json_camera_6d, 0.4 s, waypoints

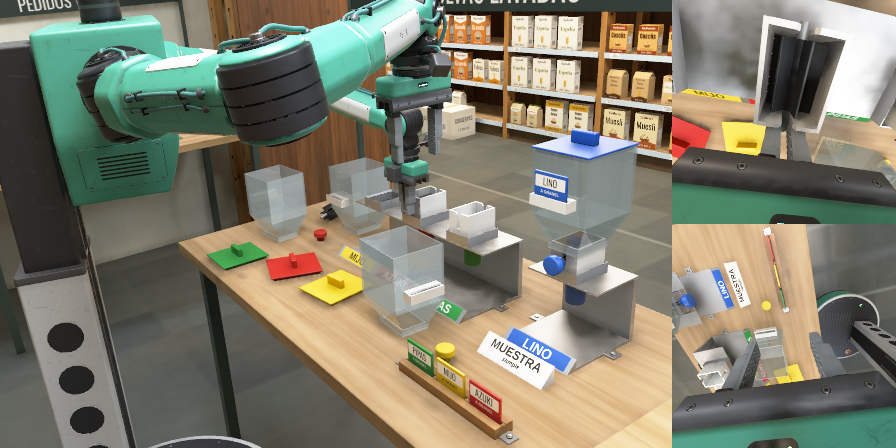R 127 -116 1025, 8 93 36, -87 24 -43, 60. L 170 -36 1524, 9 93 36, 53 26 -81, 8. Base. Camera 710, -8 -93 -36
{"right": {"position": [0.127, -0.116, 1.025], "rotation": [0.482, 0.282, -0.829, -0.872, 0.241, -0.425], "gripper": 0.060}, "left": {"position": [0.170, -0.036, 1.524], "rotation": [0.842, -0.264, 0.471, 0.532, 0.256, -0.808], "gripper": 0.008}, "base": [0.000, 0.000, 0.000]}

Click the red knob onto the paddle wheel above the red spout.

{"right": {"position": [0.127, -0.116, 1.025], "rotation": [0.482, 0.281, -0.830, -0.872, 0.240, -0.426], "gripper": 0.060}, "left": {"position": [0.168, -0.037, 1.523], "rotation": [0.842, -0.264, 0.471, 0.532, 0.256, -0.807], "gripper": 0.024}, "base": [0.000, 0.000, 0.000]}
